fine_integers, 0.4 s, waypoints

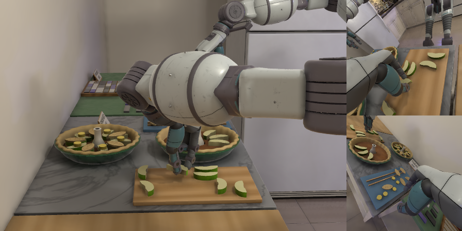R 595 -528 144, 0 0 -100, 87 49 0, 27, tips 21 25 153, 22 91 155, 9 55 93. L 738 51 56, -1 0 -100, 71 70 -1, 6, tips 21 -38 154, 24 -75 156, 9 -55 84. Camera 825 1078 513, -6 -95 -30, -100 6 0
59476,-52807,14425,-15833,-27087,40,2705,2128,2539,15322,2175,9108,15481,881,5461,9259,73819,5087,5594,-12066,-28948,89,607,2122,-3848,15353,2358,-7533,15556,871,-5456,8413

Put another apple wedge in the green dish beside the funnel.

59475,-52853,14391,-15831,-27085,31,2695,2139,2545,15323,2163,9091,15481,879,5463,9271,68406,-3048,7848,-13504,-28275,63,0,2224,-4666,15170,2509,-6737,15349,872,-5558,8056
